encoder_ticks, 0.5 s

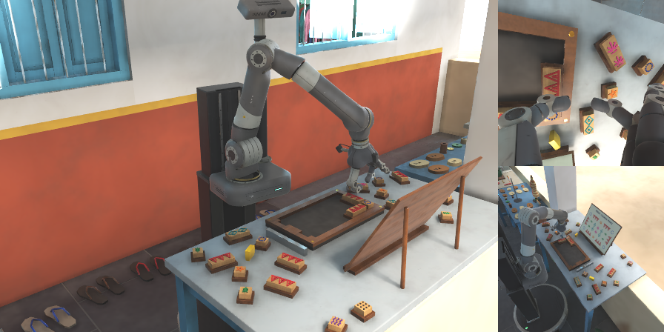R joints -12 10 25 118 -2 57 -91, 402 316 959, -7 25 -97, -22 94 26, 33, tips 0 -29 158, 30 118 163, 0 27 160, -30 114 166. Torso joints 668. Base. Camera 1534 -842 1652, -80 47 -36, 51 86 -2
1914,2159,2328,3389,2024,2696,1013,33,0,-29,158,30,118,163,0,27,160,-30,114,166,668,0,0,2048

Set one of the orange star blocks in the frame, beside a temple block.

1777,2266,2319,3262,1939,2714,1092,33,0,-30,158,30,124,157,0,27,160,-30,124,157,668,0,0,2048
